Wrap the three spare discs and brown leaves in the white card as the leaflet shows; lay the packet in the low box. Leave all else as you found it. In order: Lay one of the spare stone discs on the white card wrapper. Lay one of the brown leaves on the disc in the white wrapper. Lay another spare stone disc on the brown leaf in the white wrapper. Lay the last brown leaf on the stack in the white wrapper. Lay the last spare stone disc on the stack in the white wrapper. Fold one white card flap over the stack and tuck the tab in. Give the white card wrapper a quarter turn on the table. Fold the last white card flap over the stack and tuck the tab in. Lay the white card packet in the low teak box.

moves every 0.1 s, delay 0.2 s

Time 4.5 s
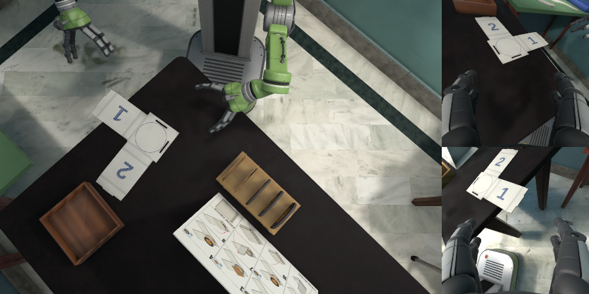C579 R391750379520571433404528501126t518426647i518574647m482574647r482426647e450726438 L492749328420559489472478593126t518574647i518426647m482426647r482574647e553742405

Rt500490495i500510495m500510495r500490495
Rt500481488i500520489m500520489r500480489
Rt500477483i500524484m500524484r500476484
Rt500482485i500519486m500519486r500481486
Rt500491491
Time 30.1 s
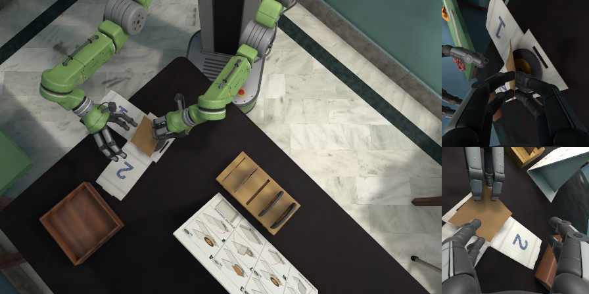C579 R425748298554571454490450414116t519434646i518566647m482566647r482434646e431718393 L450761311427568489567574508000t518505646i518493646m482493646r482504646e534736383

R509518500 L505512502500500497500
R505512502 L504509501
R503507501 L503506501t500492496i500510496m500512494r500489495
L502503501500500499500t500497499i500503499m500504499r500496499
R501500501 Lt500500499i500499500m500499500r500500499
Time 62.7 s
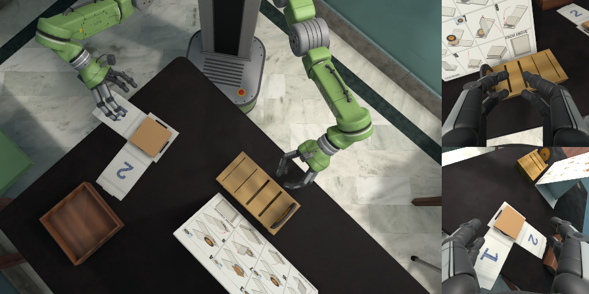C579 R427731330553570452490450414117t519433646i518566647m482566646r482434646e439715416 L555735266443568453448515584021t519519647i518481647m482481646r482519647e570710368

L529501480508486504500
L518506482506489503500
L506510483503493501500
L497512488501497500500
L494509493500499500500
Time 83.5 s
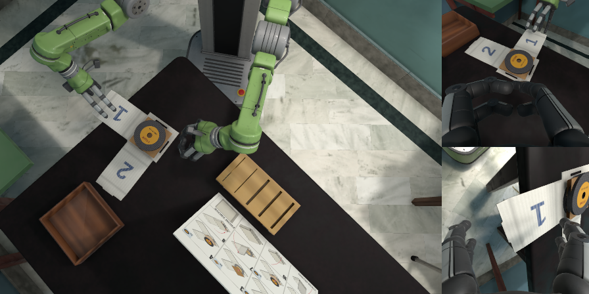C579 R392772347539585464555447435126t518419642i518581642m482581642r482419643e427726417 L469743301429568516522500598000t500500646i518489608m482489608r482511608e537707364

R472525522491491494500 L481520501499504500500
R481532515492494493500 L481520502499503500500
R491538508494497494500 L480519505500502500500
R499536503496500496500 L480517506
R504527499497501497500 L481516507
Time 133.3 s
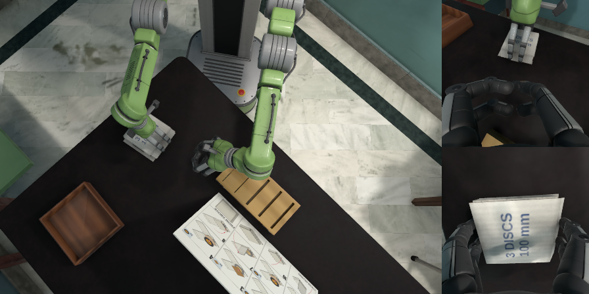C579 R438769314498600500580502440126t519429646i518579642m482580642r482433649e451713390 L482748291431568525535500594000t500500647i518489608m482489608r482511608e541700351

hold
hold
hold
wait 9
R500502502501500501500
R500501502500500500500
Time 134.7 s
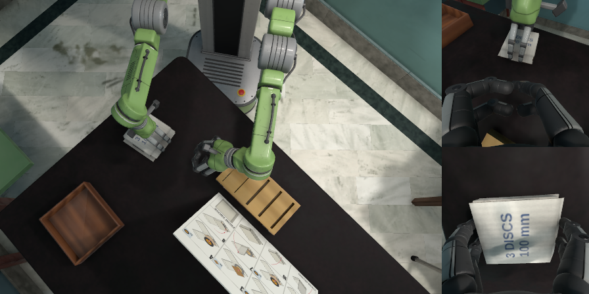C579 R438769314498600500580502440126t519429646i518579642m482580642r482433649e451713390 L482748291431568525535500594000t500500647i518489608m482489608r482511608e541700351

R500500502500500499500
R500499502499500498500
R499498502498500498500
R499497502498500497500
Rt500501501i500494503m500494503r500507502
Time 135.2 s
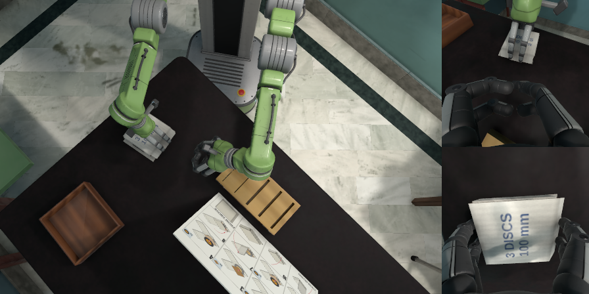C579 R438769314501600498579498439126t519429646i518579643m482580642r482433649e450713392 L482749291431568525535500594000t500500647i518489608m482489608r482511608e541700351

R500499501499500499500i500493503m500494503r500508502
R500499501
Rt500501501m500494503r500508502
Rt500502501i500492503m500492503r500510502
Rt500503500i500491503m500491503r500511502
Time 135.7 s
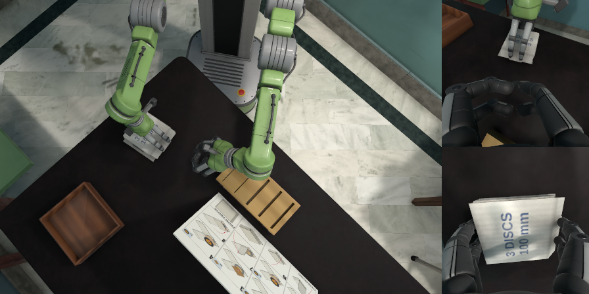C579 R437768314504600496579495439126t519430648i518578644m482578644r482434649e450713393 L482748291431568525535500594000t500500647i518489608m482489608r482511608e541700351

Rt500504501i500489504m500489504r500513503
Rt500504501i500488504m500488504r500515503
Rt500505501i500487504m500487504r500516503
Rt500506501i500486504m500486504r500518503
Rt500506502i500484505m500485505r500520504
Rt500507502i500484505m500484505r500522504
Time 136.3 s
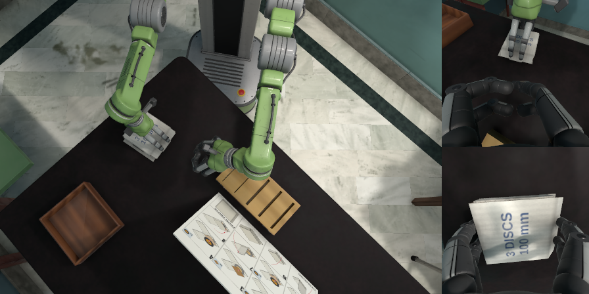C579 R437768314504600496579494439126t519433648i518575644m482576644r482435649e450713393 L482748291431568525535500594000t500500647i518489608m482489608r482511608e541700351

Rt500508502i500482505m500482505r500523504
Rt500509502i500481505m500481505r500525503
Rt500510502i500480505m500479505r500526503
Rt500511502i500478505m500478505r500528503
Rt500510502i500479505m500479505r500525503
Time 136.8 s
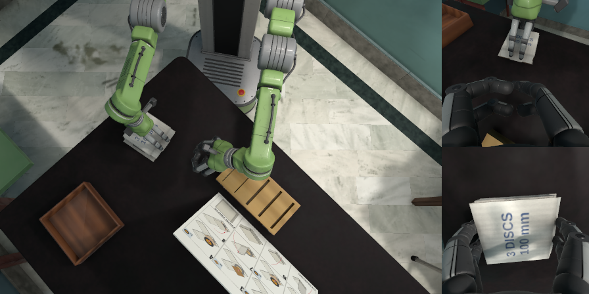C579 R437768314504600496579495439124t519434648i518574645m482575645r482436649e450713393 L482748291431568525535500594000t500500647i518489608m482489608r482511608e541700351

Rt500508502i500481505m500481505r500523503
Rt500507502i500484505m500483505r500521504
Rt500504501i500489503m500489503r500514503
R501499501500500500500t500502500i500496501m500496501r500505501
R502500501t500501500i500501500m500501500r500501500
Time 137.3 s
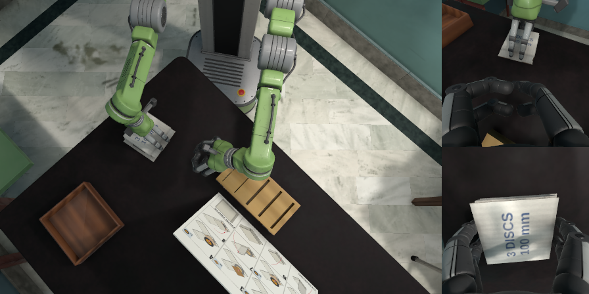C579 R437769314503600497579495439124t519434648i518573645m482574645r482436649e450713392 L482748291431568525535500594000t500500647i518489608m482489608r482511608e541700351

R502501500501500501500t500499500i500501500m500501500r500499500
R503502500502500502500t500499501i500501501m500501501r500499501
R503503499502500503500t500499501i500500501m500500501r500499501
R503503499503500504500t500496499i500502500m500502500r500496499
R503504500503500504500t500495498i500499501m500499501r500494498
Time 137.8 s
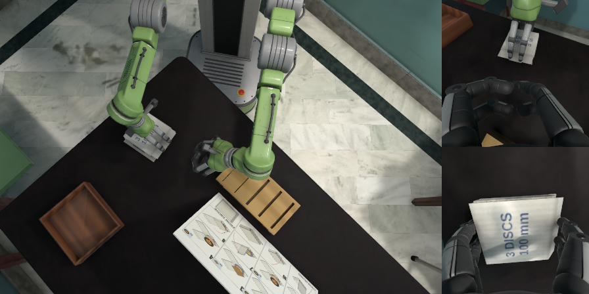C579 R438769314502600498579497439126t519430648i518579644m482579644r482431649e450713391 L482748291431568525535500594000t500500647i518489608m482489608r482511608e541700351

R503504500503500504500t500494498i500497502m500497502r500493497
R503503500503500504500t500495498m500494503r500494497
R502503500503500504500t500497498i500495502m500494503r500495497
R501503501502500504500i500495502m500494503r500499499
R501503501502500503500i500495502m500494502r500501500
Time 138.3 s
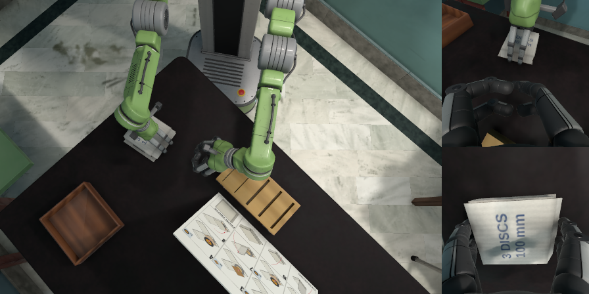C579 R439770313496600503579505439126t519421645i518579645m482579644r482422645e452712388 L482748291431568525535500594000t500500647i518489608m482489608r482511608e541700351

Rt500501500m500494502r500502501
Rt500502501i500496502r500502501
Ri500496502
Rt500506502i500492503m500492503r500508503
Rt500507503i500490503m500490504r500511504
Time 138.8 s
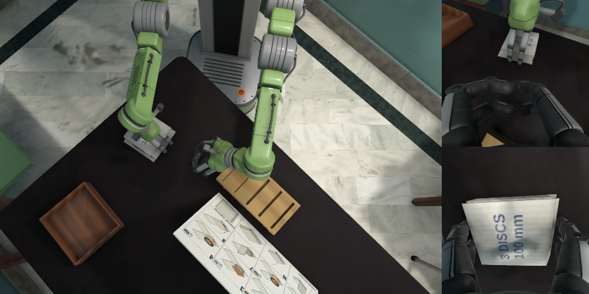C579 R440770313494600504579507439126t519421644i518576646m482576645r482422644e452711387 L482748291431568525535500594000t500500647i518489608m482489608r482511608e541700351

hold
Rt500504502i500494502m500493502r500506502
Rt500502501i500496502m500495502r500503501
Ri500497501m500497501r500502501
R499501502500500500500t500501501i500498501m500498501r500501501
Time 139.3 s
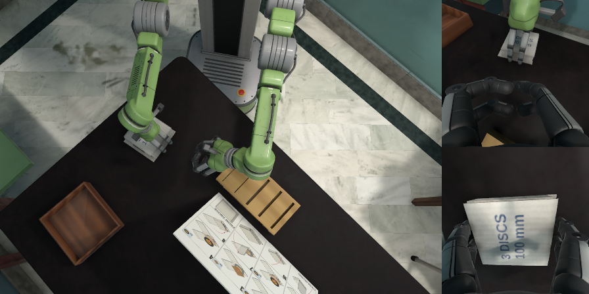C579 R440770313494600504579507439126t519423645i518575646m482575646r482424645e453711387 L482748291431568525535500594000t500500647i518489608m482489608r482511608e541700351

R499500502499500499500t500501500i500499500m500499500r500501500
R499500503498500497500t500505502i500497501m500498501
R499499503498500497500t500510504i500489504m500490504r500508503
R498499503498500497500t500518506i500474507m500475507r500522507
R498500503498500497500t500528507i500459507m500459507r500537507
Rt500524506i500465506m500466506r500532506
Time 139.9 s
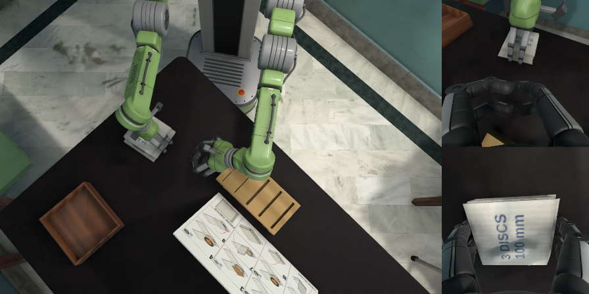C579 R439770313497600501580503440126t518425646i518574646m482575646r482426646e452712389 L482748291431568525535500594000t500500647i518489608m482489608r482511608e541700351

R500502502499500498500t500517504i500480504m500480504r500523505
Rt500512503i500488503m500489503r500516504
R500502502t500507503i500495502m500495502r500508503
Rt500505501i500499500m500500501r500504501
Rt500503501i500501500m500502500r500501500
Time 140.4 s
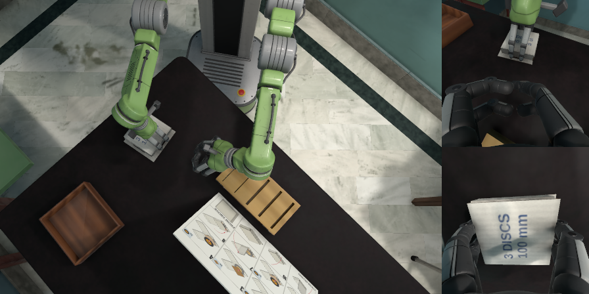C579 R439769313499600500580501439120t518429647i518565649m482566649r482431648e451712390 L482749291431568525535500594000t500500647i518489608m482489608r482511608e541700351

Rt500502500i500502499m500502499r500498499
Rt500501500i500502499m500501499r500497499
Rt500500501i500501499m500502499r500497499
Ri500501500r500497499
Rt500500501m500501500
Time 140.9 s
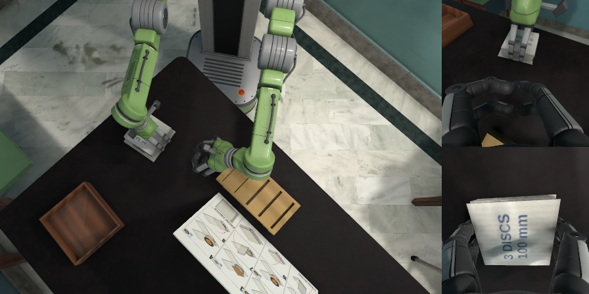C579 R439770313500600500580500439126t518427646i518572647m482573647r482428646e451712390 L482749291431568525535500594000t500500647i518489608m482489608r482511608e541700351

Ri500498501m500499500r500499500
Rt500504501i500493502m500494502r500503501
Rt500508502i500487504m500488504r500510503
Rt500510503i500485505m500486505r500512504
Ri500487504m500487504r500511504
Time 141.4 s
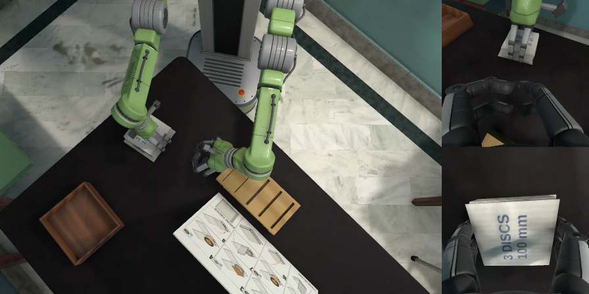C579 R439770313500600500580500439126t518426647i518572647m482573646r482427646e451712390 L482748291431568525535500594000t500500647i518489608m482489608r482511608e541700351

Rt500508502i500492502m500492503r500508503
Rt500507501i500493501m500494502r500507502
Rt500506501i500494501r500506502
Rt500505501i500495501m500495502r500505502
Rt500503501i500498501m500497501r500502501
R500500501500500501500t500502501i500499501m500499501r500501501
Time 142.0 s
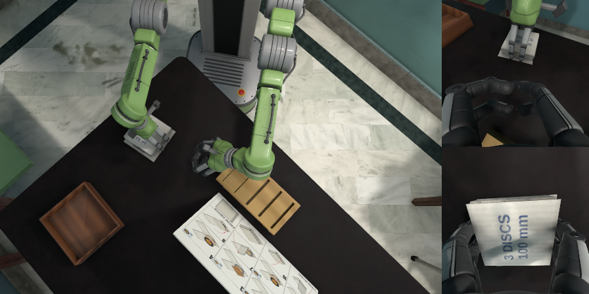C579 R439770314500600500580500439122t518430647i518568648m482570648r482430648e451713390 L482749291431568525535500594000t500500647i518489608m482489608r482511608e541700351

R500501501501500501500t500501500i500500501m500499500r500500501
R501501501502500501500i500499500m500499500r500499500
R501501501501500501500t500503501i500495501m500496501r500504501
R500501500501500502500t500507502i500488503m500489503r500512503
R500501501t500514504i500478505m500479505r500522505
